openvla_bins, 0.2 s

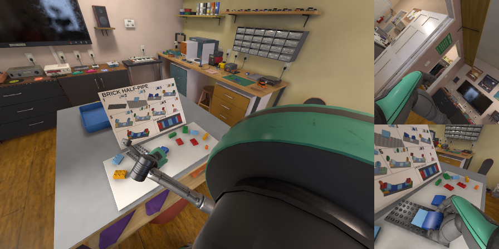R -167 165 617, -44 49 75, 59 -47 66, 26, tips 15 19 124, 15 76 125, 6 45 63, -10 43 56, -22 42 51. L -488 255 -147, -31 -58 75, 92 2 40, 96, tips 15 12 123, 21 -106 124, 4 -106 125, -13 -107 122, -28 -104 102. Base. Head -51 36. Camera 554, 4 -79 -62

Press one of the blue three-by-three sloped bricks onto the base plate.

129 128 130 128 128 128 30 128 128 128 128 128 128 128 128 128 128 128 128 128 128 128 128 128 128 128 128 128 255 128 128 128 128 128 128 128 128 128 128 128 128 128 128 128 128 128 128 128 128
